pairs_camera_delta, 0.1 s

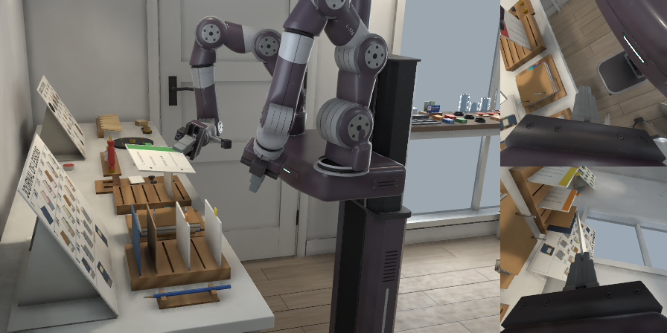R -186 -41 1400, -29 34 -89, 33 -84 -43, 3. L 13 46 1321, -21 67 71, 88 44 -16, 0. Base. Camera 1426, 3 -96 -28

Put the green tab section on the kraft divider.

R: position x=+29 y=+27 z=+14 rotation rx=-4.8 ry=+9.6 rz=-6.6 grip=-3 | L: position x=+0 y=+0 z=+0 rotation rx=+0.0 ry=-0.1 rz=+0.1 grip=+1 | base forward=+0 left=+0 turn_left=+0.0
